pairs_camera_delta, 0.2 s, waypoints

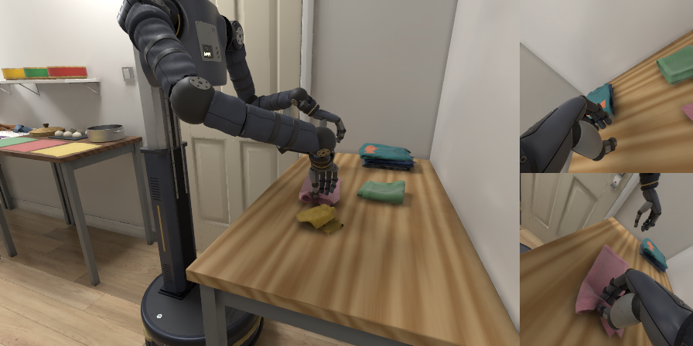R 172 63 868, 3 92 38, 30 -37 88, 6, tips 17 38 123, 21 59 124, 4 59 125, -12 55 121, -27 58 109. L 295 -131 1153, 22 93 28, -96 16 23, 23, tips 15 -28 124, 21 -66 125, 4 -66 125, -12 -67 121, -27 -69 109. Base. Camera 1172, -2 -95 -32

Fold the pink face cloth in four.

R: position x=+1 y=-16 z=-2 rotation rx=-1.5 ry=-0.1 rz=+0.4 grip=-6 thumb thumb_x=-1 thumb_y=+10 thumb_z=-3 index index_x=-1 index_y=-6 index_z=-2 middle middle_x=+0 middle_y=-3 middle_z=-1 ring ring_x=+0 ring_y=+0 ring_z=+0 little little_x=+0 little_y=+0 little_z=+0 | L: position x=+0 y=+0 z=+0 rotation rx=+0.1 ry=+0.3 rz=+0.0 thumb thumb_x=+0 thumb_y=+0 thumb_z=+0 index index_x=+0 index_y=+0 index_z=+0 middle middle_x=+0 middle_y=+0 middle_z=+0 ring ring_x=+0 ring_y=+0 ring_z=+0 little little_x=+0 little_y=+0 little_z=+0 | base forward=+0 left=+0 turn_left=+0.0
